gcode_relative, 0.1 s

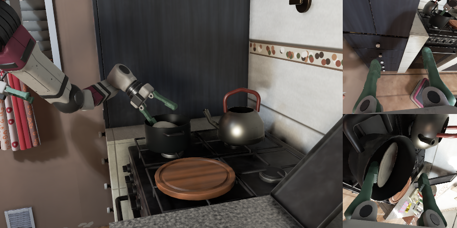R 558 -335 1002, 20 -71 -67, 2 -69 73, 95. L 487 309 1025, 55 -71 -43, -61 -70 37, 100. Camera -336 -926 1326, 81 51 -28, 52 -85 -4

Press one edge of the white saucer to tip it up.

T1 G91 G1 X0.2 Y-0.3 Z0.5 A0.3 B0.1 C0.0 S55.2
